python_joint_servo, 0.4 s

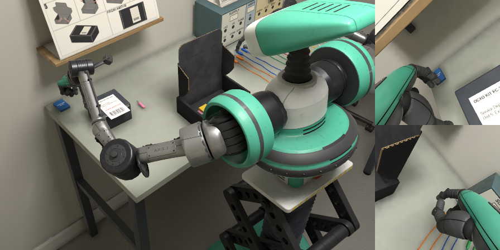R joints 37 77 -19 126 77 -70 16, 460 -264 982, 0 -1 -100, 91 42 -1, 0, tips 33 78 94, 29 109 121, 5 40 64, -10 37 59, -22 37 54. L joints 61 56 -35 84 55 -73 18, 626 394 959, 1 0 -100, -100 -7 -1, 72, tips 15 -3 125, 24 -91 126, 6 -90 125, -10 -40 66, -21 -39 60. Torso joints 229. Base. Camera -478 745 1862, 59 -43 -68, -59 -80 0
right.servo_j([0.639, 1.340, -0.323, 2.192, 1.338, -1.220, 0.273])
right.gripper.move(0.000)
right.move_thumb(0.033, 0.078, 0.094)
right.move_index(0.029, 0.109, 0.121)
right.move_middle(0.005, 0.040, 0.064)
right.move_ring(-0.010, 0.037, 0.059)
right.move_little(-0.022, 0.037, 0.054)
left.servo_j([1.060, 0.970, -0.606, 1.460, 0.961, -1.278, 0.309])
left.gripper.move(0.072)
left.move_thumb(0.015, -0.003, 0.125)
left.move_index(0.024, -0.091, 0.126)
left.move_middle(0.006, -0.090, 0.125)
left.move_ring(-0.010, -0.040, 0.066)
left.move_little(-0.021, -0.039, 0.060)
torso.move(0.229)
base.move(0.000, 0.000, 0.000)

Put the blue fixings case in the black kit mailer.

right.servo_j([0.637, 1.340, -0.323, 2.190, 1.340, -1.219, 0.271])
right.move_index(0.029, 0.110, 0.121)
right.move_middle(0.005, 0.041, 0.064)
right.move_little(-0.022, 0.037, 0.055)
left.servo_j([1.125, 0.811, -0.685, 1.124, 0.907, -1.107, 0.172])
left.move_thumb(0.015, -0.003, 0.124)
left.move_little(-0.021, -0.039, 0.059)
